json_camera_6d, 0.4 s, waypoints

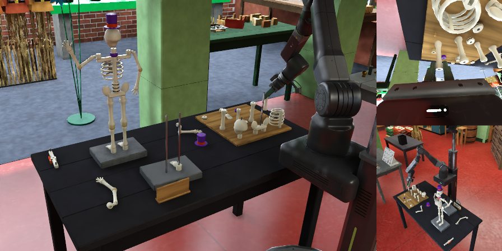R 389 -149 1872, -50 56 66, -59 35 -73, 18. Base. Camera 814, 3 -90 -44
{"arm": {"position": [0.389, -0.149, 1.872], "rotation": [0.638, 0.755, -0.153, -0.585, 0.346, -0.733], "gripper": 0.018}, "base": [0.000, 0.000, 0.000]}

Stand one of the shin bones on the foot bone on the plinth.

{"arm": {"position": [0.326, -0.198, 1.754], "rotation": [0.813, 0.582, -0.013, -0.340, 0.458, -0.821], "gripper": 0.000}, "base": [0.000, 0.000, 0.000]}
